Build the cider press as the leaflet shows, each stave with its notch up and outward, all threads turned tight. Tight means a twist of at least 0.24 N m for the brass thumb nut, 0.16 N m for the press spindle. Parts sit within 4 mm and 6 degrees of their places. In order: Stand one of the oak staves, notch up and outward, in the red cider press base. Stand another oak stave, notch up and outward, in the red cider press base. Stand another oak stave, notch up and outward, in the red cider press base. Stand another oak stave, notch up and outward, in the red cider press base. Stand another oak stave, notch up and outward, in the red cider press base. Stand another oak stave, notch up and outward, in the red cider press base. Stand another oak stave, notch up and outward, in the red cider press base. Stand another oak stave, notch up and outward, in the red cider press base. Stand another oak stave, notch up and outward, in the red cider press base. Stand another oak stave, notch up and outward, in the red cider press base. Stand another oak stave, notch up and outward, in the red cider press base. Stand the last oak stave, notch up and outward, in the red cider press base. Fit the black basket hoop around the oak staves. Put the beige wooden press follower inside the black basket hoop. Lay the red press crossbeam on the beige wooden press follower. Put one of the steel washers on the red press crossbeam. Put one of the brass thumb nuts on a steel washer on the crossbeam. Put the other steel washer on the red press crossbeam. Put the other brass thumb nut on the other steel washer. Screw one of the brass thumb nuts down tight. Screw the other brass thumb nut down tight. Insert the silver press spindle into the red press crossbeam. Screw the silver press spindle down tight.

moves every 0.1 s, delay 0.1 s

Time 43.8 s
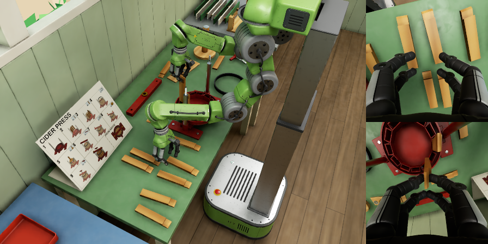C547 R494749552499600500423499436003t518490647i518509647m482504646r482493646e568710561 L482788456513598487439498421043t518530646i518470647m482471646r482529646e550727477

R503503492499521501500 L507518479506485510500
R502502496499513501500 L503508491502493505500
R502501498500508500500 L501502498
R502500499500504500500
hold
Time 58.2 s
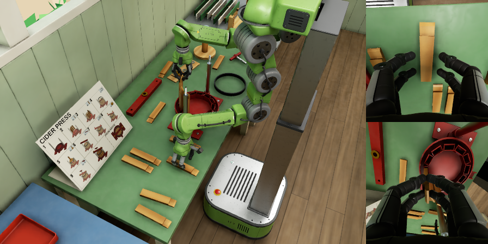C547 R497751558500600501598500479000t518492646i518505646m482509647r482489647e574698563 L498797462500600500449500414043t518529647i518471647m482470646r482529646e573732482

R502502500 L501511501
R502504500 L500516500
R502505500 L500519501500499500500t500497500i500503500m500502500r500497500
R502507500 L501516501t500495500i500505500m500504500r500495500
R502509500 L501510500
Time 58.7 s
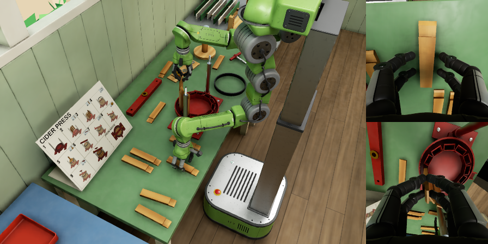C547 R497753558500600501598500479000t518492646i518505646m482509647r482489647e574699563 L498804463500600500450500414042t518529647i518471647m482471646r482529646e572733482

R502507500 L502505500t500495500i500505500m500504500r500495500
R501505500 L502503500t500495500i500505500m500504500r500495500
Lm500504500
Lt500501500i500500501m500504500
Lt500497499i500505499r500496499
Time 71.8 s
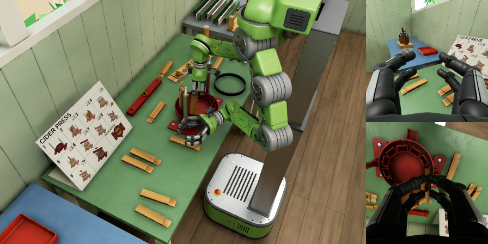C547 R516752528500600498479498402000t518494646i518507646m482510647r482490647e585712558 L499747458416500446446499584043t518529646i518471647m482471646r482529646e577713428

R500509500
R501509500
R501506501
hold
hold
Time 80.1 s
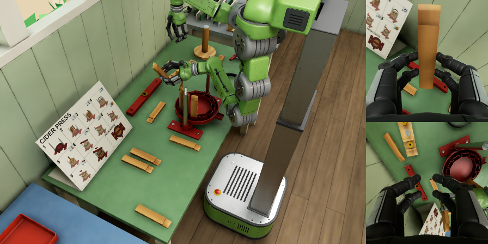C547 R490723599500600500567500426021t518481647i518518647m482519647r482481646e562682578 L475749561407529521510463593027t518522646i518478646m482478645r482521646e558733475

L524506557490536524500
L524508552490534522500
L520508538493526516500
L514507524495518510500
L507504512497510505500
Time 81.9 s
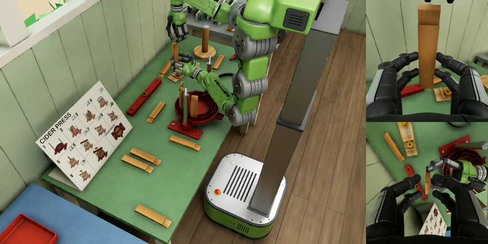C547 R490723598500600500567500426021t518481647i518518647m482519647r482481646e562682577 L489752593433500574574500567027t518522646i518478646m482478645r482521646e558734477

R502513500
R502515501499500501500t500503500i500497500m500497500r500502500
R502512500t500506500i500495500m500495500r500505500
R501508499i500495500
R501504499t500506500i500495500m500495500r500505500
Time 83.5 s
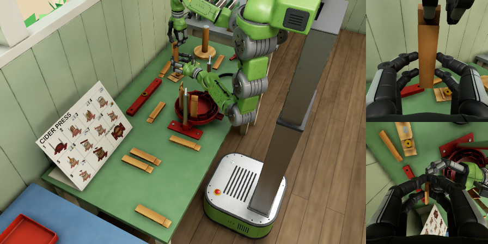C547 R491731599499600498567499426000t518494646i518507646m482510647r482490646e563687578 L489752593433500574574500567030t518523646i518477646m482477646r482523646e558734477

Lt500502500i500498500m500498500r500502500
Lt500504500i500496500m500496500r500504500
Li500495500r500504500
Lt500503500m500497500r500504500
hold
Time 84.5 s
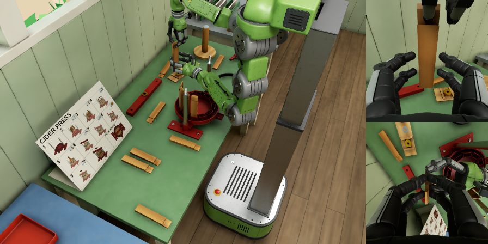C547 R491730599499600498567499426000t518494646i518507646m482510647r482489646e563687578 L489752594433500574574500567043t518530646i518471646m482471646r482529646e558734477

L507499491m500500501
L513498483500499500500
L514493472498494502500
L509486463496488503500
L493479459492479503500t500500501
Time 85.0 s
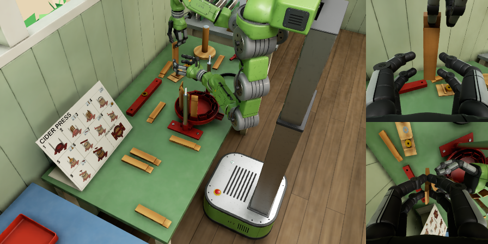C547 R491730599499600498567499426000t518494646i518507646m482510647r482489646e563687578 L493750584429501570570503571043t518530646i518471646m482471647r482530646e560734470

L476475458487471503500
L465480457481468499500
R501500500 L460486456477468494500
R505502493500501500500 L457492454475472488500e495502528
R511505482500503500500 L455497452475476482500e492501530
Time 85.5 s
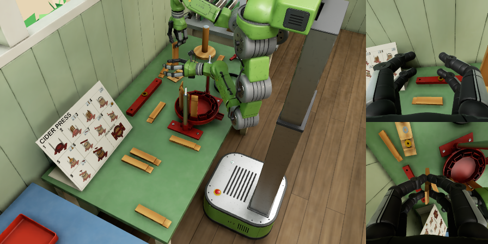C547 R491731598499600498567499426000t518494646i518507646m482510647r482489646e563687578 L477741560405518524528529591043t518530647i518470646m482471647r482530646e559732470

R520511467500506500500 L454499449476483476500e488498530
R527515454500508500500e528525481 L454500449479490473500e483495529
R532519446500510500500 L454506449483499471500e479494523
R533521444500510499500 L455513451487505472500e475493518
R533521444499510499500 L458519454491511475500e473494511
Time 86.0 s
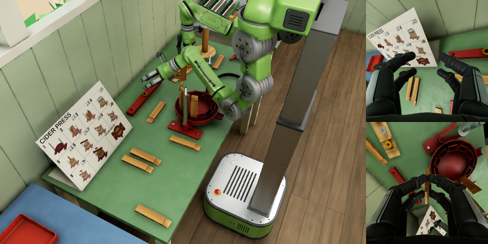C547 R504738577498600499557501418000t518494646i518507646m482510647r482489646e576697569 L453745533422562493533550580043t518530647i518470646m482471647r482530646e553731483

R533522444499510499500e518511493 L463524459495514478500e472496505
R533521443499510499500e529519491 L473520469498511485500e484497502
R532519444499510500500 L483513480499508491500
R529515448499510500500 L493506491
R523510454499508500500 L499500497
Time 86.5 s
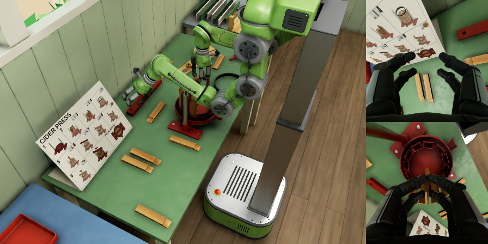C547 R520749547499600500540500409000t518494646i518507646m482510647r482489646e593708564 L438756517443582501561541567043t518530647i518470646m482471647r482530646e541729485

R516505465499506500500
R511502475499505499500
R506500483499503499500 L501500500500500500500
R503500489
R502500495499501500500
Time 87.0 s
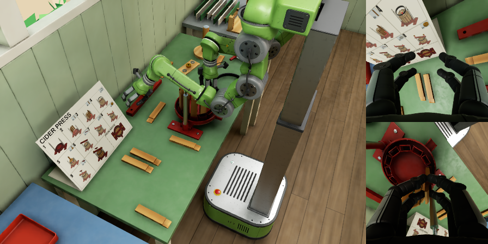C547 R527751532499600499532500405000t518494646i518507646m482510647r482489646e595712562 L438756516443582501561541567043t518530647i518470646m482471647r482530646e541728485

L501499500
hold
hold
R501499500
hold
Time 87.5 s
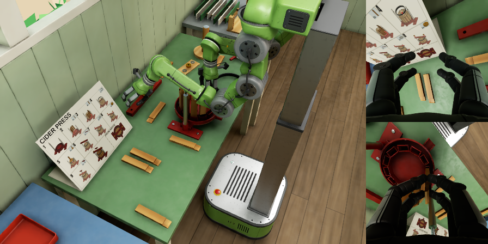C547 R527751531499600499531499405000t518494646i518507646m482510647r482489646e595712562 L438756516443582501561541567043t518530647i518470646m482471647r482530646e541728485

hold
hold
hold
R502500500
R502502500
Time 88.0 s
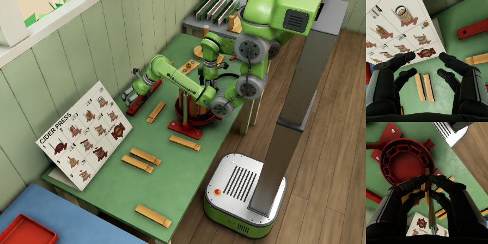C547 R527751531499600499531499405000t518494646i518507646m482510647r482489646e595712562 L438756516443582501561541567043t518530647i518470646m482471647r482530646e541728485

R502504499
R502505499
R502507500
R501509500
R501508500
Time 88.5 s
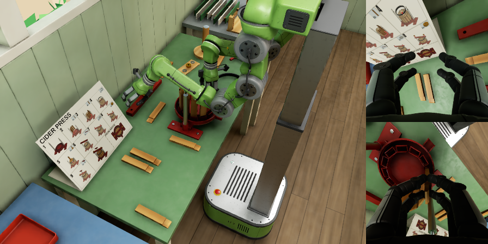C547 R527755531499600499531499405000t518494646i518507646m482510647r482489646e595714562 L438756516443582501561541567043t518530647i518470646m482471647r482530646e541728485

R501506500
hold
hold
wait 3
R502500501
hold
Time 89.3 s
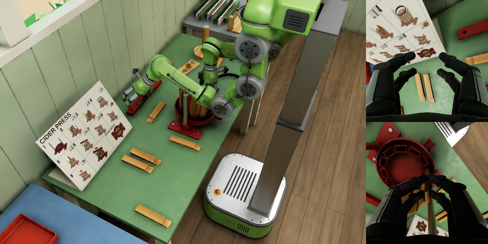C547 R527757531499600499531499405000t518494646i518507646m482510647r482489646e596715562 L438756516443582501561541567043t518530647i518470646m482471647r482530646e541728485

hold
hold
R501502500 L500509500499500492500
R501505500 L499521500499500483500
R500509500 L497536500499500471500
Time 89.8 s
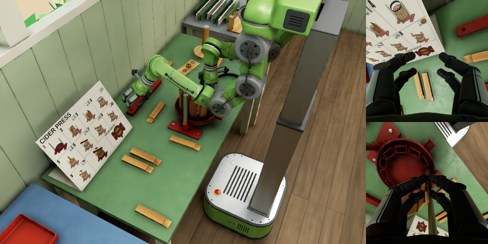C547 R528758531499600499531499405000t518494646i518507646m482510647r482489646e596715562 L438759516450587500564537567043t518530647i518470646m482471647r482530646e539728486

R500511499t500502499 L497546500500500463500
R500509500t500498500i500500499m500498499r500502499 L497539500500500468500
R501504500t500492501i500507501m500504500r500497500 L499526500500500478500
Rt500489501i500511501m500508500r500493500 L502512499500500488500
R504496500t500490501m500508500r500492500
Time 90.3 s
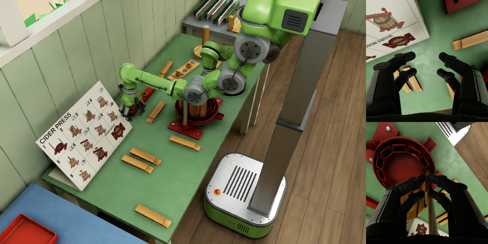C547 R527762531499600499531499405005t518489646i518510646m482512647r482488646e596718563 L438778516499600500574501567043t518530647i518470646m482471647r482530646e514718492

R504489500r500494500
R502483500t500498500i500503500
R500483500
R500485500 L500500501
hold
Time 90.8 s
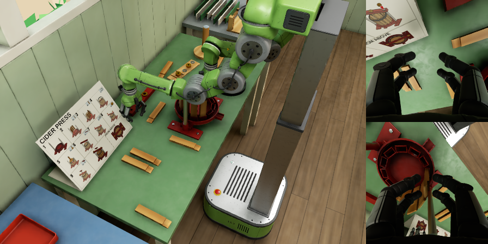C547 R527755531499600499531499405020t518482647i518518647m482519647r482481646e596715562 L438778516500600500574500567043t518530647i518470646m482471647r482530646e512716493

R501497500
hold
hold
hold
hold
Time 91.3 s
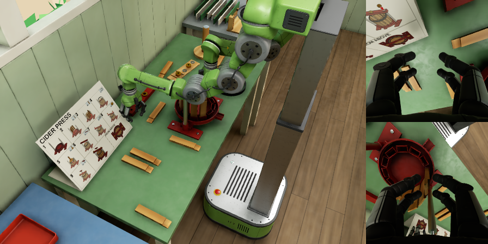C547 R527754531499600499531499405021t518482647i518519647m482519647r482481646e595714562 L438778516500600500574500567043t518530647i518470646m482471647r482530646e512717493

hold
B499502497
B497509488
B494519475
B491530461
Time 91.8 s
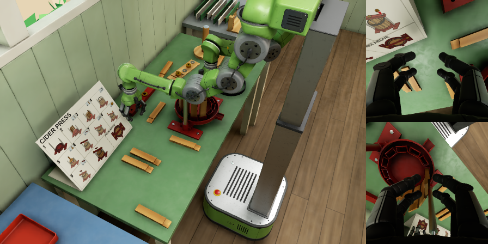C547 R528754531499600498529499404021t518482647i518519647m482519647r482481646e596714561 L438778518500600499576500565043t518530647i518470646m482471647r482530646e511717492

B488539449
B486547440
B485553433
B485557428
B485558424
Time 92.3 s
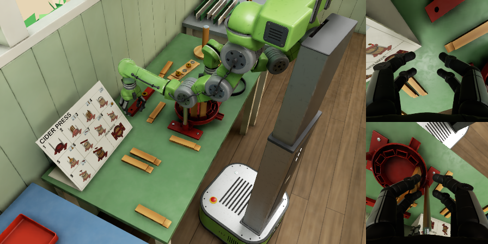C547 R527753521498600499508499400021t518482647i518519647m482519647r482481646e600714538 L437778527500600500588500548043t518530647i518470646m482471647r482530646e504717487

B485558424
B485556427
B485553432
B487547440
B489540448
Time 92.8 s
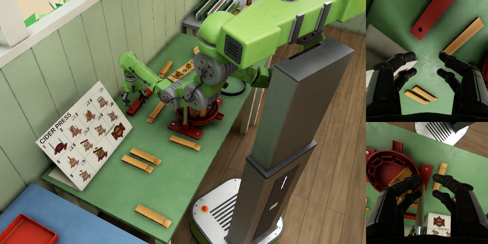C547 R523754510499600499481499402021t518482647i518519647m482519647r482481646e598714506 L437778540500600500598500522043t518530647i518470646m482471647r482530646e491716484

B491530460
B493521472
B496511486
hold
hold
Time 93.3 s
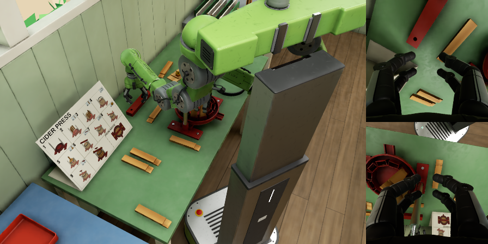C547 R520754505499600500470499405021t518482647i518519647m482519647r482481646e594714491 L439778545500600500599500511043t518530647i518470646m482471647r482530646e485716483

hold
hold
hold
B499499500
B491494500
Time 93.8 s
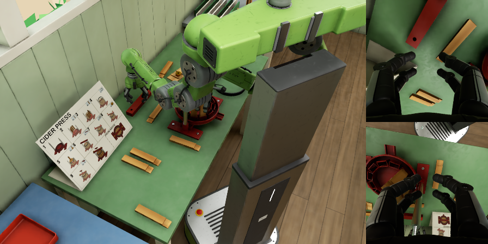C547 R520754506498600499470499405021t518482647i518519647m482519647r482481646e594714491 L439778545500600500599500511043t518530647i518470646m482471647r482530646e485717483

B479486500
B471480501
B472481501
B481487500
hold
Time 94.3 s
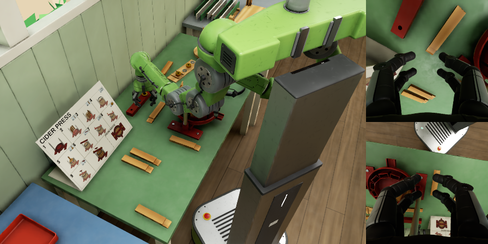C547 R534753498498600500470499404021t518482647i518519647m482519647r482481646e605714485 L453777538499600500599501511043t518530647i518470646m482471647r482530646e497717477

hold
hold
hold
hold
hold
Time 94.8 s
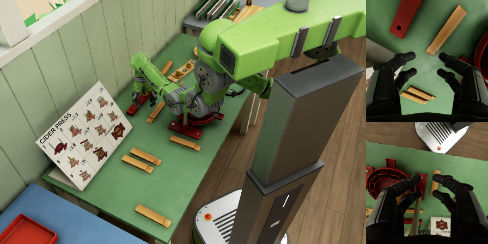C547 R531754500499600499470499405021t518482647i518519647m482519647r482481646e606714485 L450780539501600499599500511043t518530647i518470646m482471647r482530646e498716476

hold
hold
hold
hold
R503500492 L504498496500493500500
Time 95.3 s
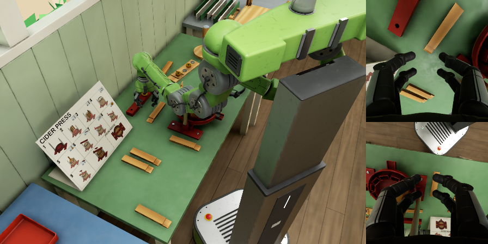C547 R534754499498600499470499405021t518482647i518519647m482519647r482481646e607714484 L452778538500600500599500511043t518530647i518470646m482471647r482530646e498716476

R511499481 L513494488500485500500
R519499468 L521491480500473499500
R523499460 L525491476500462499500
R519500465 L522495476499454500500
R512501477e512497500 L517500478499451500500
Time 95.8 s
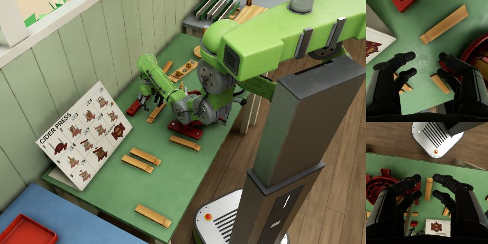C547 R540753485498600500470500404021t518482647i518519647m482519647r482481646e614715483 L460775530501600500583499555043t518530647i518470646m482471647r482530646e504721469

R505501489e506494500 L510506482499451500500
R501500497 L505510485499451500500
L503511488499451501500
L503509489499452502500
L504507490500452503500
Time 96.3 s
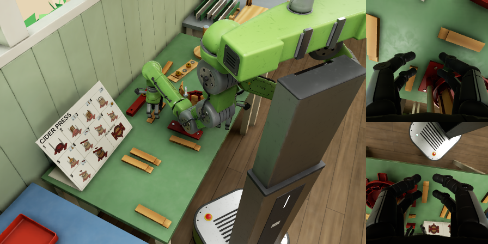C547 R542754481498600499470499405021t518482647i518519647m482519647r482481646e617714483 L464779521500600499507501600043t518530647i518470646m482471647r482530646e510726461

L506506490501451503500
L511505489502451503500
L514505487502451503500
L517506484503451502500
L520509482505453501500
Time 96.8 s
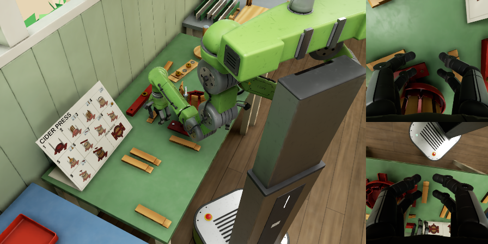C547 R542754481498600499470499405021t518482647i518519647m482519647r482481646e617714483 L469783515495600499426497567043t518530647i518470646m482471647r482530646e515730454

L522516480505453500500
L523522478505453498500
L524523479504452497500
L527522481503451497500
L530517484502450497500
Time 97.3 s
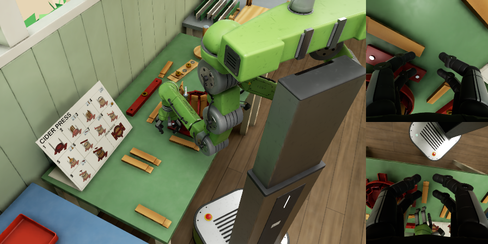C547 R542754481498600499470499405021t518482647i518519647m482519647r482481646e617714483 L481792505496600503401496485043t518530647i518470646m482471647r482530646e525734440

L533512486501450496500
L533507488499452496500
L531504490499457497500
L524501493499468498500
L515500495499479499500
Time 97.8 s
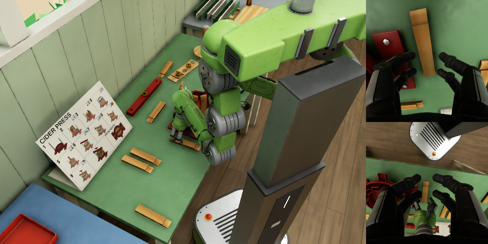C547 R542754481498600499470499405021t518482647i518519647m482519647r482481646e617714483 L498798498499600501446500416043t518530647i518470646m482471647r482530646e531734429

L507500498500490499500
L503500499500497499500
hold
hold
L500505500
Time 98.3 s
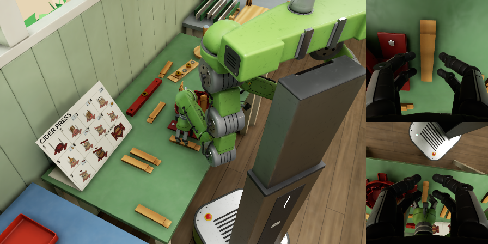C547 R542754481498600499470499405021t518482647i518519647m482519647r482481646e617714483 L501798497500600500458500409043t518530647i518470646m482471647r482530646e531734427

L501511499
L501516499
L501518499t500496500i500502500m500503500r500498500
L501515499t500494500i500505500m500505500r500496500
L501510498t500494500m500505500r500496500
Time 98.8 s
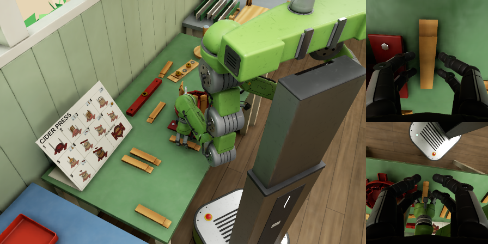C547 R542754481498600499470499405021t518482647i518519647m482519647r482481646e617714483 L501805497500600500458500409040t518528647i518471646m482472647r482529646e531734427

L501505499t500494500i500505500m500505500r500496500
L501502500i500504500m500505500r500496500
Li500504501r500496501
Lt500499499i500499500m500500499r500496500
Lt500495498i500504499m500505498r500496499
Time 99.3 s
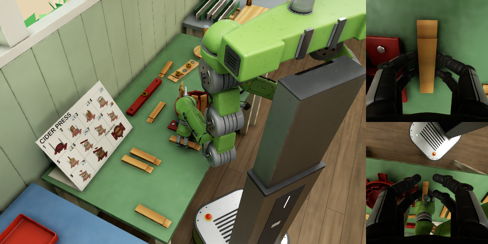C547 R542754481498600499470499405021t518482647i518519647m482519647r482481646e617714483 L501807497500600500458500409029t518522647i518477647m482477647r482524647e531734427

Lt500491497i500510497m500511497r500492497
Lt500489496i500515495m500515495r500489496
Lt500490497m500514496
hold
Li500513496
R501499501500499500500 L500498500
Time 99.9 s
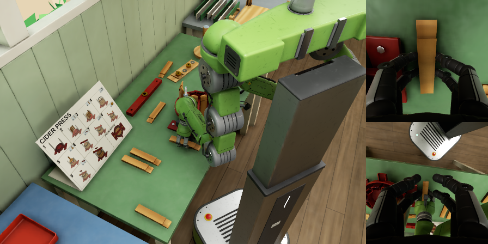C547 R542754481498600499470499405021t518482647i518519647m482519647r482481646e617714483 L501807497500600500458500409027t518521646i518478646m482479646r482522646e531734427

R503498508500495500500 L501491500500501500500
R507496517500490500500 L503483499501504501500
R512493533501481500500 L511476499503512504500
R516491546501474500500 L520474498505521508500
R518490553501469500500 L528478497507531513500
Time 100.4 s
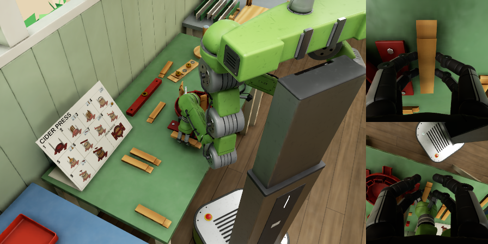C547 R546752491498600499491499400021t518482647i518519647m482519647r482481646e620711482 L504799497496600503447500415027t518521646i518478646m482479646r482522646e532733424

R519489556501467500500e499489494 L534484496507538517500
R520489557502467499500e492496497 L536487496506541519500
R519489558502467499500e487499502 L535487497504540521500
R518489557502468499500e484497507 L535488497502539523500e474495494
R516490553501470499500e484495511 L536489498500539524500e455501516
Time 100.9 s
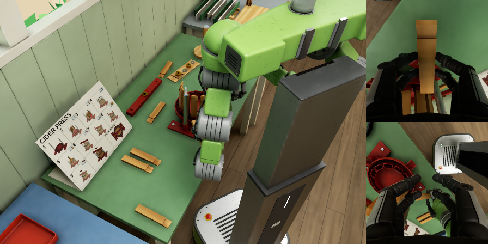C547 R556746521499600499549500413021t518482647i518519647m482519647r482481646e618706481 L521790496471593524407479469027t518521646i518478646m482479646r482522646e520728407

R513493540501477499500e487495510 L537489498498537527500e476504513
R509494526501485500500e492496508 L537488499496535529500e485504520
R505497512501492500500 L536488501494533531500e501509542
R502499503 L534488505493532533500
R501499500 L527488514491529534500
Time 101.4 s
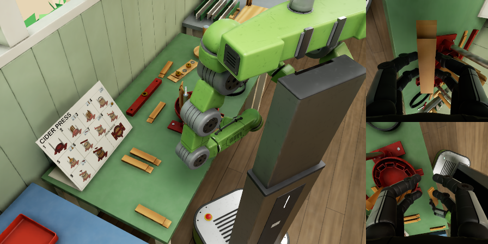C547 R561743537500600499574499432021t518482647i518519647m482519647r482481646e612704485 L539784497450573546431434531027t518521646i518477646m482479646r482522646e506730423

L522488522489527536500
L518488527487525537500
L517488530486523538500
L516488531485520539500
L516488530484518540500
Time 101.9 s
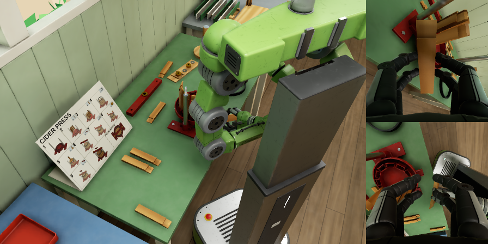C547 R561743537500600500573500432021t518482647i518519647m482519647r482481646e612704485 L549777510434545560507424564027t518521646i518477646m482479646r482522646e523734436

L515488530483515541500
L515488530483512542500
L515489529483509541500
L514490526484506537500
L510492520488504528500
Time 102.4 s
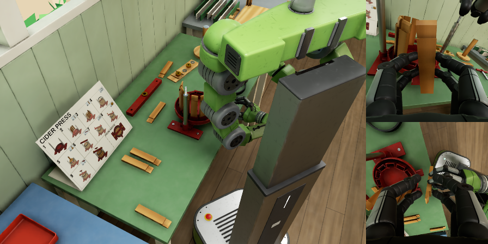C547 R561743537500600500573500432021t518482647i518519647m482519647r482481646e612704485 L557769527426511567564477574027t518521646i518478646m482479646r482522646e542732447

L506495513492502518500
L502498505496501509500
hold
hold
hold
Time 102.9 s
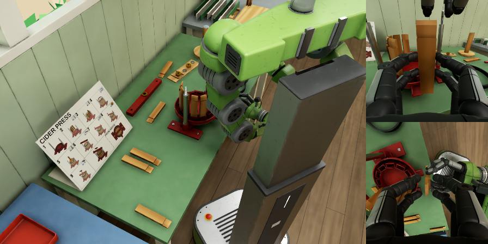C547 R561743537500600499573500432021t518482647i518519647m482519647r482481646e612704485 L560767532427500568568501573027t518521646i518478646m482479646r482522646e549730453

hold
hold
R499500499
R498500498
hold
hold
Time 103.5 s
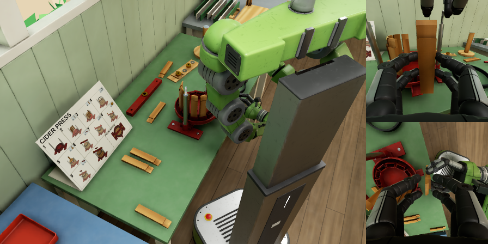C547 R561743537500600499573500432021t518482647i518519647m482519647r482481646e612704485 L560767532427500568568500573027t518521646i518478646m482479646r482522646e549730452

hold
R499504499501501499500
R499510499502501499500
R499514499502500499500
R500515498502500498500t500504500i500497500m500497500r500502500
R500511499t500506500i500495500m500494500r500505500
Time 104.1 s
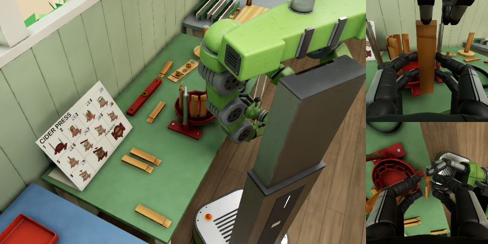C547 R561747537501600501573500432021t518482647i518519647m482519647r482481646e612707485 L560767532427500568568500573027t518521646i518478646m482479646r482522646e549730452

R500505499i500495500
Rt500506500i500495500m500494500r500505500
Rt500506500i500495500m500494500r500505500
R499500499t500506500i500495500m500494500r500505500
Rt500506500i500494500m500494500r500505500
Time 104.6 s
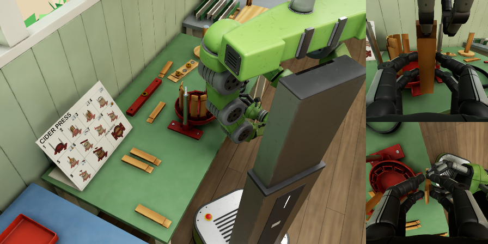C547 R561750537502600503573500432006t518490647i518512647m482511647r482487647e613709484 L560767532427500568568500573027t518521646i518477646m482479646r482522646e549730452

Ri500494500m500499499r500501500
Rt500501499i500498499m500496498r500502499 Lt500493498i500510496m500509497r500491497
Rt500504497i500494497m500491496r500507497 L500498499t500498499i500504499m500503499r500497499
R500499499t500504498i500495497m500492497r500506498 Lt500501500i500499500m500499500r500501500
Rr500506498 Lt500501500i500499500m500499500r500501500
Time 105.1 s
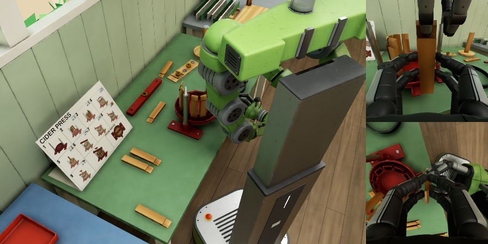C547 R561750537502600502573500432000t518495647i518508647m482510647r482489647e613709485 L560767532427500568568500573028t518521647i518477646m482478646r482522646e549730452

Rt500503499i500496498 L500499499t500502500i500498500m500498500r500502500
Lt500502500i500498500m500498500r500502500
Lt500506500i500495500m500495500r500506500
Lt500506500m500495500r500505500
hold
hold
